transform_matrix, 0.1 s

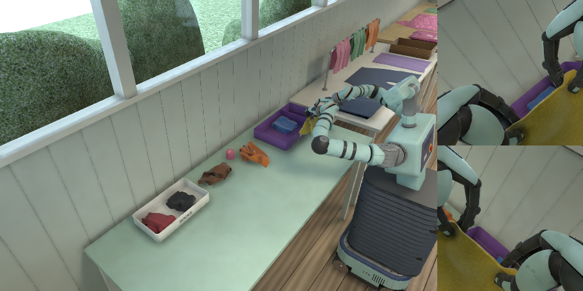R 576 -40 233, 24 27 -93, 95 11 28, 5, tips 16 34 103, 18 51 105, 3 52 105. L 578 54 233, 24 -27 -93, -96 10 -27, 6, tips 13 -34 103, 18 -51 105, 4 -54 105. Base. Camera -108 1635 1267, 54 -59 -59, -76 -65 -5
right matrix: -0.175 0.955 0.240 0.576 0.956 0.107 0.273 -0.040 0.235 0.277 -0.932 0.233; gripper: 0.005; thumb: 0.016 0.034 0.103; index: 0.018 0.051 0.105; middle: 0.003 0.052 0.105
left matrix: -0.166 -0.958 0.236 0.578 -0.958 0.100 -0.268 0.054 0.233 -0.270 -0.934 0.233; gripper: 0.006; thumb: 0.013 -0.034 0.103; index: 0.018 -0.051 0.105; middle: 0.004 -0.054 0.105
base: 0.000 0.000 0.000

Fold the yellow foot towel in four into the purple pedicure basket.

right matrix: -0.175 0.955 0.240 0.576 0.956 0.106 0.273 -0.041 0.235 0.277 -0.932 0.233; gripper: 0.000; thumb: 0.014 0.047 0.098; index: 0.017 0.040 0.101; middle: 0.004 0.046 0.103
left matrix: -0.166 -0.958 0.236 0.579 -0.958 0.100 -0.268 0.054 0.233 -0.271 -0.934 0.233; gripper: 0.000; thumb: 0.015 -0.046 0.098; index: 0.017 -0.042 0.102; middle: 0.004 -0.048 0.103
base: 0.003 -0.002 0.000
